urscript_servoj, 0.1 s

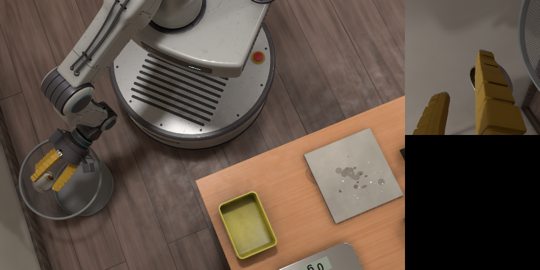R joints 23 107 84 -90 90, 556 -206 430, 91 -38 -19, -17 7 -98, 65. Torso joints 277. Camera 507 281 1656, -19 -10 -98, -39 92 -2
servoj([0.3938, 1.8641, 1.4685, -1.5728, 1.5703])
rq_move(90)
set_torso([0.277])

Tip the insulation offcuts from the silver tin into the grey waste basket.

servoj([0.4150, 1.9710, 1.3111, -1.5715, 1.5718])
rq_move(190)
